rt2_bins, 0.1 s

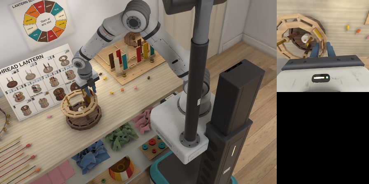R 444 373 133, 0 0 -100, 10 -99 0, 26. Base. Camera -519 619 1092, 61 -33 -72, -56 -83 -9

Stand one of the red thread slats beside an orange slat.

0 128 128 133 128 128 128 195 128 128 128
